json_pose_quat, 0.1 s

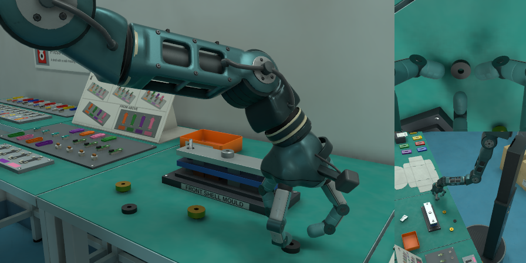R 442 92 21, 0 0 -100, -98 18 0, 40, tips 0 -29 136, 24 14 135, -24 14 135. Base. Camera 246 -392 313, 11 96 -25, 99 -11 0
{"arm": {"position": [0.442, 0.092, 0.021], "rotation": [0.001, -0.639, 0.769, -0.001], "gripper": 0.040, "thumb": [0.000, -0.029, 0.136], "index": [0.024, 0.014, 0.135], "middle": [-0.024, 0.014, 0.135]}, "base": [0.000, 0.000, 0.000]}

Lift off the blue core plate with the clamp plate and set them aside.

{"arm": {"position": [0.442, 0.092, 0.027], "gripper": 0.045, "thumb": [0.000, -0.031, 0.137], "index": [0.026, 0.015, 0.136], "middle": [-0.027, 0.016, 0.136]}}
